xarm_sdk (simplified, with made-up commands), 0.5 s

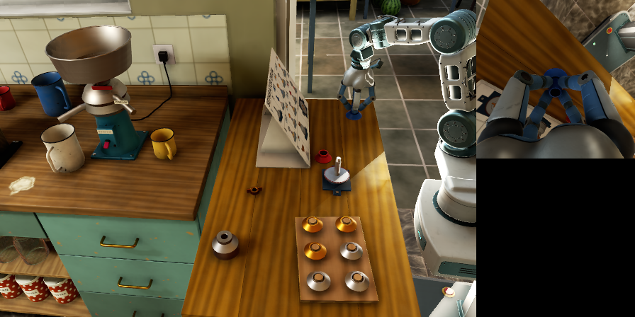R 362 -394 953, 0 0 -100, 0 100 0, 20, tips 0 -20 156, 19 0 156, 0 19 156, -20 0 156. Base. Camera 441 922 1769, 21 -75 -63, -97 -22 -7
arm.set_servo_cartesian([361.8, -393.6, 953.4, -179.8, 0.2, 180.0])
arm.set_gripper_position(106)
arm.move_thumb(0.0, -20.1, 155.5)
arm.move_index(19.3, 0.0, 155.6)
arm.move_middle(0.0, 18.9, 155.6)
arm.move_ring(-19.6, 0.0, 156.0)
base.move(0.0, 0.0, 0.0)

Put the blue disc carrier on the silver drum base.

arm.set_servo_cartesian([379.8, -276.2, 980.8, -180.0, 0.0, 180.0])
arm.set_gripper_position(28)
arm.move_thumb(0.0, -12.6, 151.9)
arm.move_index(6.3, 0.0, 149.3)
arm.move_middle(0.0, 6.0, 149.2)
arm.move_ring(-5.8, 0.0, 149.3)
base.move(0.1, 0.0, 0.0)
